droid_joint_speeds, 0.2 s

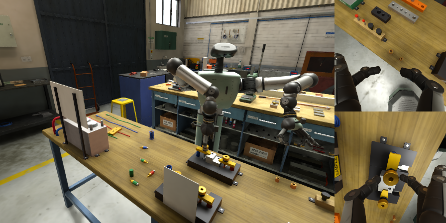R joints 121 17 -128 97 -59 25 1, 553 -104 128, 1 0 -100, -97 23 -1, 42, tips 0 -31 145, 23 99 132, 0 29 146, -23 98 134. L joints 123 65 -119 120 -65 -16 -126, 587 334 189, 57 2 -82, 4 -100 0, 39, tips 0 30 129, 23 -101 131, 0 -28 131, -23 -103 129. Torso joints 717. Base. Camera 1435 -231 655, -93 -11 -35, -12 99 2

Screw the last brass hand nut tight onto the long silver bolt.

[0.00, -0.01, 0.02, 0.00, -0.04, -0.01, -2.04, 0.66, 0.000, 0.000, 0.000, 0.000, 0.000, 0.000, 0.000, 0.000, 0.000, 0.000, 0.000, 0.000, 0.00, 0.00, 0.00, 0.00, 0.00, 0.00, 0.00, 0.68, 0.000, 0.000, 0.000, 0.000, 0.000, 0.000, 0.000, 0.000, 0.000, 0.000, 0.000, 0.000, 0.000, 0.000, 0.000, 0.00]
